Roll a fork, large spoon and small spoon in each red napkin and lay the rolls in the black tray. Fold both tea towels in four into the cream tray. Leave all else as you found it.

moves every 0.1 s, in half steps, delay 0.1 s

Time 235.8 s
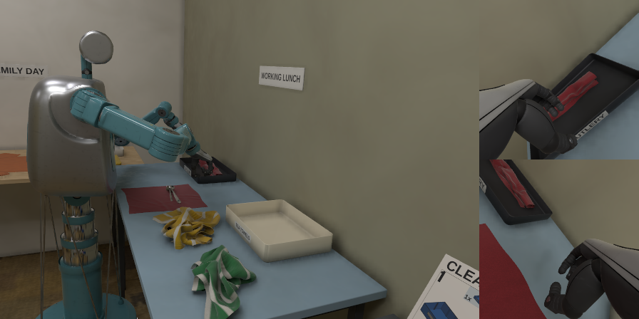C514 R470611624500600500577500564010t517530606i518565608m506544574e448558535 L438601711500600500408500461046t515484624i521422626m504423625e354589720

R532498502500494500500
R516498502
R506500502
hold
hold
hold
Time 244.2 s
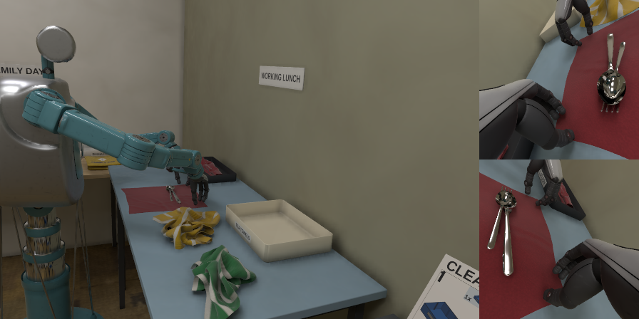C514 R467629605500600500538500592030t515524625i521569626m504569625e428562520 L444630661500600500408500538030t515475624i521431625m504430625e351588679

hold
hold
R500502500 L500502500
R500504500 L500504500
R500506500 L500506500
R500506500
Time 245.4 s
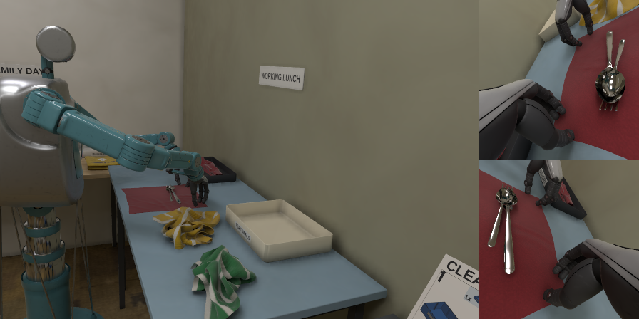C514 R467631605500600500538500592030t515524625i521569626m504569625e428563521 L444631661501600500408500538030t515475624i521431625m504430625e351588678

Rt500506500i500494500m500495500 L502508496i500505500
R499508502t500506500i500493500m500495500 Lt500496500i500505500m500505500
R499506502t500505500i500493500m500495500 L499508497t500496500i500505500m500505500
R499508502t500506500i500492500m500495500 L500508496i500506500m500505500
R497508501t500506500i500492499m500495500 Lt500496500i500506500m500505500
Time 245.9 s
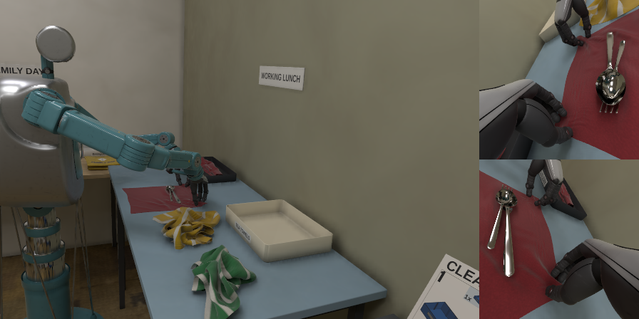C514 R467630606500600500538500592015t515532625i521561626m504561626e428563521 L444631660501600500408501538018t515470624i521437626m504438625e352588678

R497508501t500506500i500491499m500495500 L499508497t501496500i500506500m500505500
Rt500506500i500492499m500494500 L501508498t500496500i500507499m500505500
R499508502t501506500i500492499m500494500 L501508498t500496500i500507499m500505500
Rt500507500i500493498m500494500 L499508497t500496500i500507499m500505500
Rm500494499 Lt500495500i500506500m500505500
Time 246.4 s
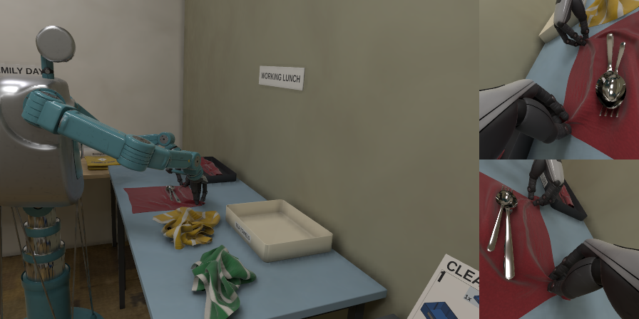C514 R467630607500600500538500592000t514538625i521552626m504554626e428563522 L445631659501600500408501538005t515465624i522445626m504445625e352588677

R499508497t501506498i499497499m500497499 Lt500495500i500506499m500505500
Rt502516494i498490496m500494497 L499508502t500495500i499506499m500505500
Rt503528490i497483493m501489495 Lt500494500m500504500
Rt504535486i497479490m501487494 Lt500493500
Lt500493499
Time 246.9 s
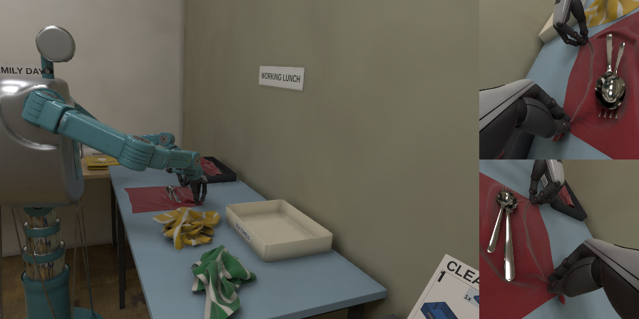C514 R466630607500600500538500592000t514537626i522549625m504552626e428563522 L444631659501600500408501538000t515460625i521451625m504452626e352588677

Rt505535486i495482491 Lt501491496i500505498m500503498
Lt503479492i499512494m501506496
Lt504470487i497518491m501509494
Lt505470487m501509495
Lm501508496
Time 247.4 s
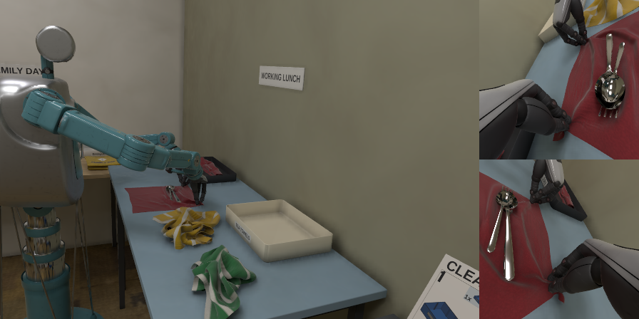C514 R466630607501600500538500592000t513539626i523549625m506552627e428563522 L444631659501600500408500538000t514455624i523455624m504454624e352588677

R501506498
R499504497 L500502500
R499500497 L498498499
R499496497 L497494501
R498488495 L496488500
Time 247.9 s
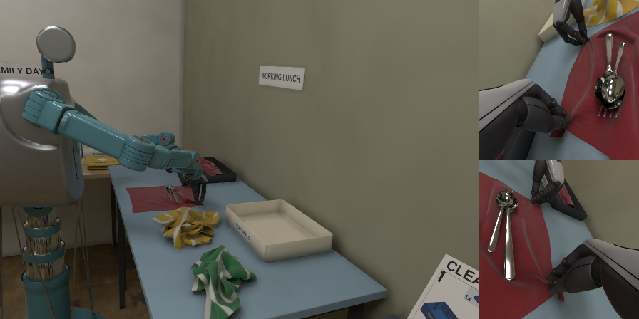C514 R466630607500600500538500592000t513539626i523549625m506552627e428563521 L444631659500600500408500538000t514453624i523453625m505454625e352588677

R496482494 L496482500
R495480496 L496480500
R495482496 L494480500
R496482494 L494480500
R493480495 L492482499
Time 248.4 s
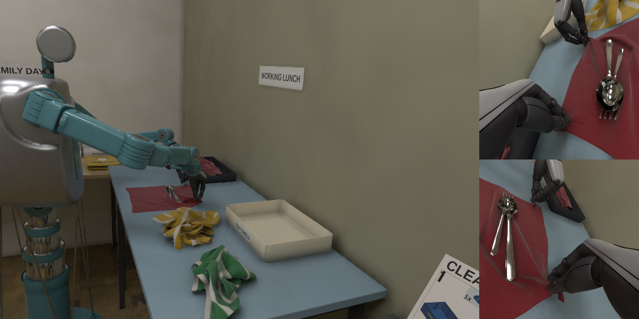C514 R465626605500600500538500592000t513539626i523549625m506552627e429561519 L443626659500600500408500538000t514453624i523453625m505454625e351588679

R493482495 L492484499t501503500i498497500m499496500
R495486496 L492486499
R495490496 L494488500i498499500
R496492498 L496492500t502488495i498510496m500502498
R496496498 L496496500t502490496i499508497m500501499
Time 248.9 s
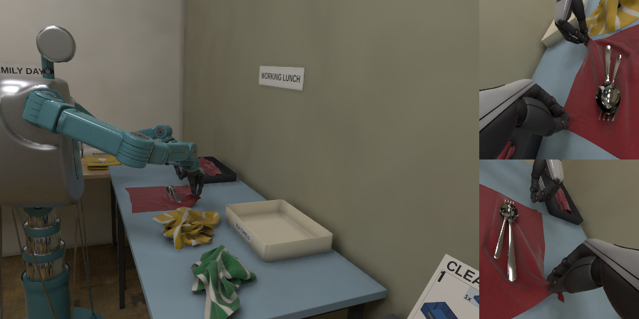C514 R464622604500600500538500592000t513539626i523549625m506552627e429559516 L441622659500600500408500538000t514455624i521449626m504452624e350587681

R498498499 L498498499t501498499i500503499m500499501
Lt501499499m500498501
Lt501500499i500502499
hold
Li500501500m499498501
L503502499t500505501i501495501m499492502
L503504497499502502500t500517501i502485501m498483502
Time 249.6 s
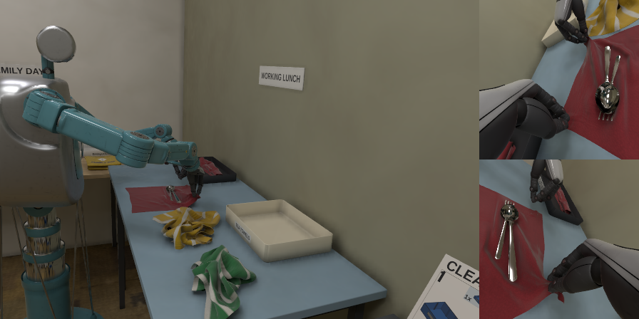C514 R463621604500600500538500592000t513539626i523549625m506552627e429559516 L441622659500600500408500538000t514456623i522448626m504450625e350587681

L506506496499504502500t500524501i501483500m498477502
L508508497502504501500t500520500i499481500m500483500
L509510495502506501500i499489499m501490499
L510510491501506503500m502497499
L512510492499506502500t501501500
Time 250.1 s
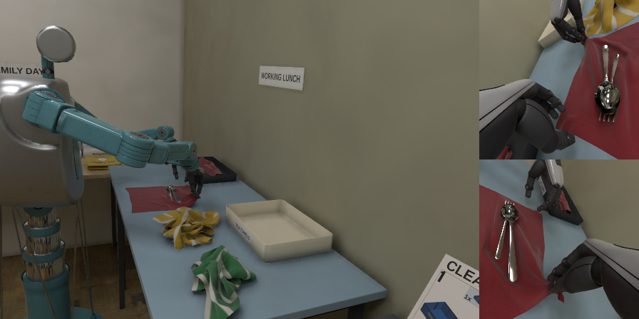C514 R463621604500600500538500592000t513539626i523549625m506552627e429559516 L442624658499600501409499542039t514480624i522427626m503427626e352587679

L512512492499506502500i499500500
L512512492501506503500
L512512492502508501500t501499501i499501500
L509510493502506501500
L507508494499504502500
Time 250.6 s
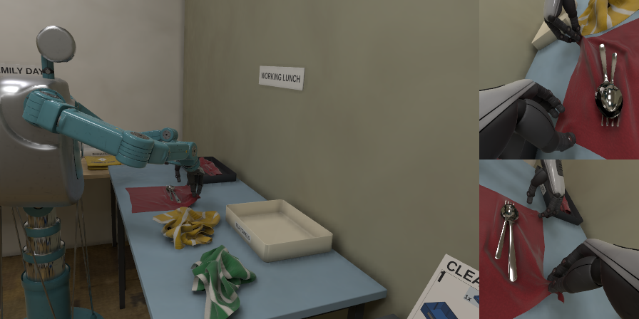C514 R463621604500600500538500592000t513539626i523549625m506552627e429559516 L445627656497600502412497547039t515480624i521426625m504426626e356585677

L506506496500504500500
L505504498
hold
hold
hold
L500506500
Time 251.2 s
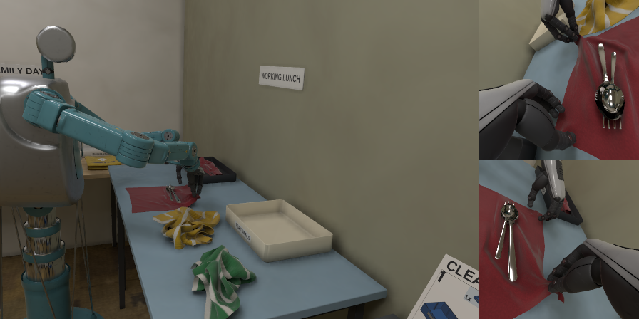C514 R463621604500600500538500592000t513539626i523549625m506552627e429559516 L447628655497600502413497549038t515480625i521427625m504426626e358585676

L500510500
L500510500
L500508500
L500506500
hold
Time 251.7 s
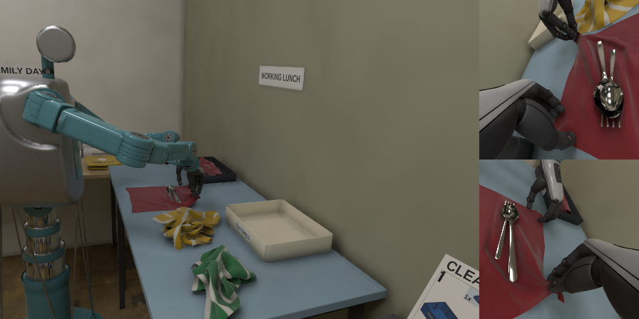C514 R463621604500600500538500592000t513539626i523549625m506552627e429559516 L446630655497600502413497549038t515480625i521427625m504426626e357585675

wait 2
L500502500
L500504500
L500506500
L500506500
L498508499
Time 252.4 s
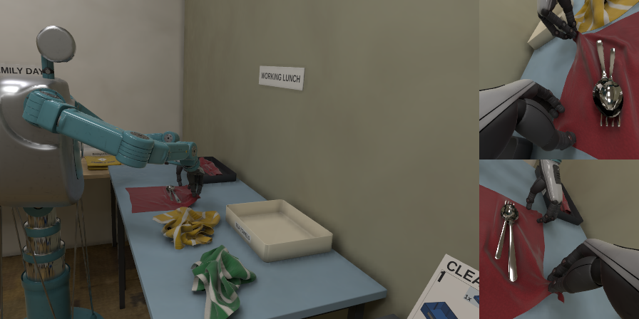C514 R463621604500600500538500592000t513539626i523549625m506552627e429559516 L447630655497600502413497549038t515480625i521427625m504426626e357585675

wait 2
Lm501500500
hold
Li500499500
hold
Lt500496499i500502500m500502500
L497508501t500494499i500504500m500504500
Lt500494500
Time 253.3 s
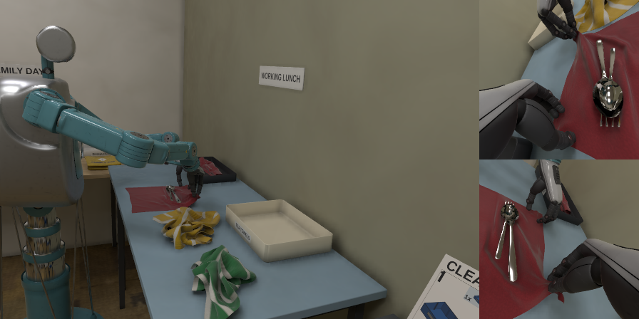C514 R463621604500600500538500592000t513539626i523549625m506552627e429559516 L447631655498600501413498549035t515478624i521428625m505428625e357586675

Li500504500m499504500
Lt500497500i500504500m499504500
Lt500496500i500504500m500504500
Lt500496500i500504500m500504500
Lt500496500i500504500m500504500
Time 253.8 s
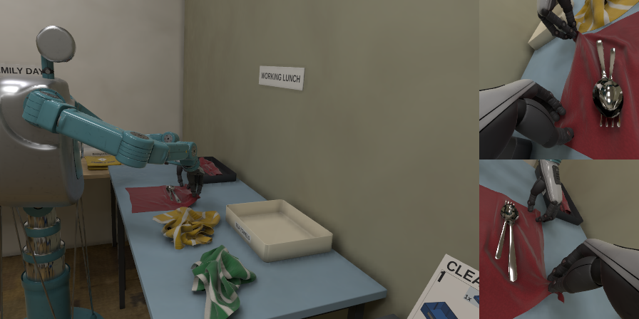C514 R463621604500600500538500592000t513539626i523549625m506552627e429559516 L447631655498600501413498549023t515472624i521434625m504434625e357586675

L497508501501500503500t500496500i500504500m500504500
Lt500496500i500504500m500504500
Rt505534486 Lt499496500i500504500m500504500
Lt499496500i500504500m500504500
Lt500496500i500504500m500504500
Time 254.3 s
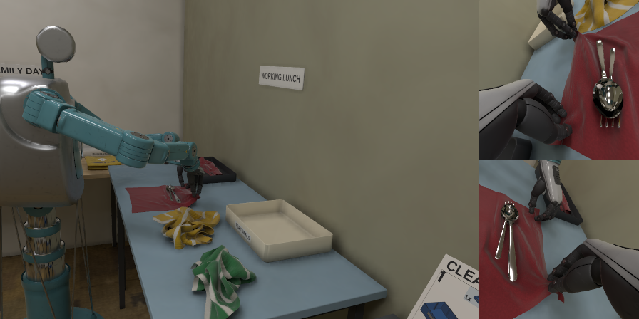C514 R463621604500600500538500592000t513539626i523549625m506552627e429559516 L447631655498600501413497549010t515465624i521439625m504441625e357586675

L497510503t500495500i500504500m500504500
Lt500495500i500504500m500504500
Lt500495500i500504500m500504500
L497508503t500495500i500505500m500505500
Lt500494500i500505500m500505500
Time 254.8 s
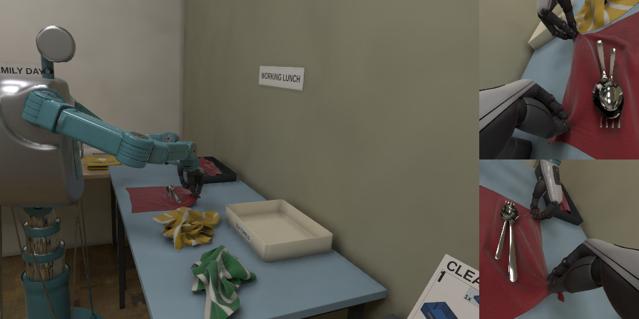C514 R463621604500600500538500592000t513539626i523549625m506552627e429559516 L447631655498600501413497549000t515459625i521444626m504447625e357586675

Li500505500m500505500
L497510503t500495499i500506499m500506499
Li500507499
L497510503t500497499i500504499m500502499
Lt500487495i499508497m501504497
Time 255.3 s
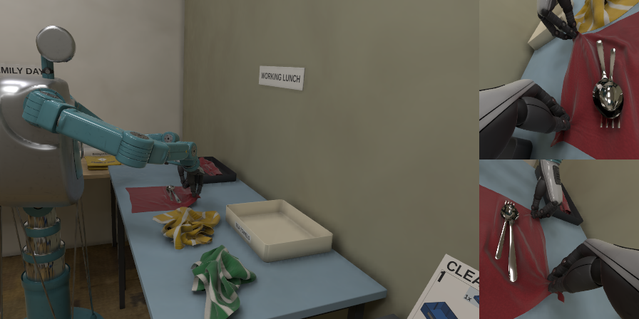C514 R463621604500600500538500592000t513539626i523549625m506552627e429559516 L447631655498600501413497549000t516458625i521449626m504450626e357586675

Lt502477491i498514494m501508496
Lt503471487i498517492m501510495
L499508502t503472487
hold
hold
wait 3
